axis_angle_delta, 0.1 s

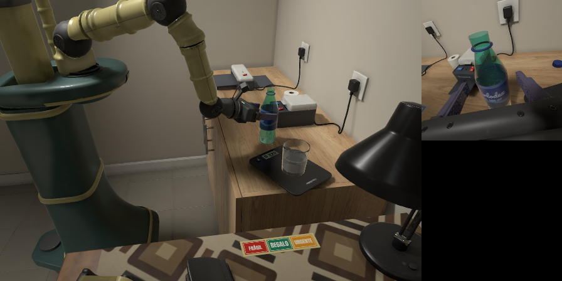R 685 -118 933, 89 33 -31, 35 -94 0, 92. Camera 406 -1001 1377, 8 85 -52, 99 -11 -4

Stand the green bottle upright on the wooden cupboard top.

position: -3.5 -1.4 2.4; rotation: -0.65 -0.33 0.69 0.1
